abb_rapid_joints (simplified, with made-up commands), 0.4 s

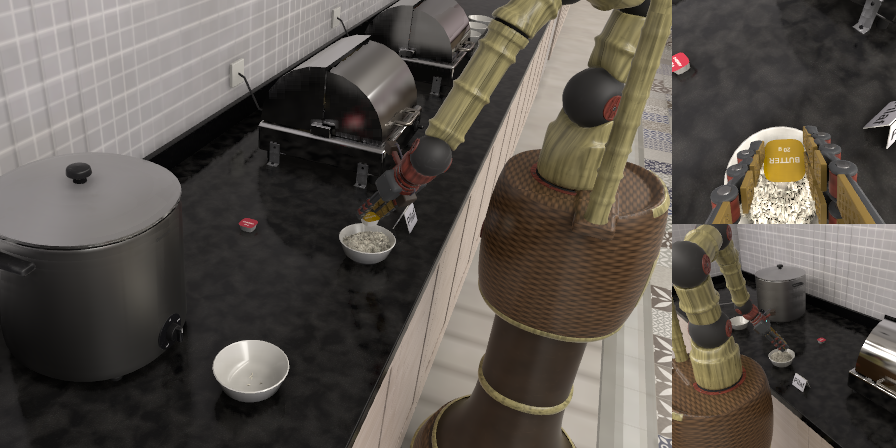R joints -45 -17 87 82 116 -43 138, 447 173 124, 49 -38 -78, -62 -79 -1, 38. Torso joints 371. Camera 92 1475 887, 27 -81 -51, -93 -36 7
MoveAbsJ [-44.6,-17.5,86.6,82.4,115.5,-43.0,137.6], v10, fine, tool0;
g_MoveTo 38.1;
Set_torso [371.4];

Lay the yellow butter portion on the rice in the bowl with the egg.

MoveAbsJ [-44.8,-17.0,87.0,82.1,115.4,-42.5,138.3], v20, fine, tool0;
g_MoveTo 34.7;
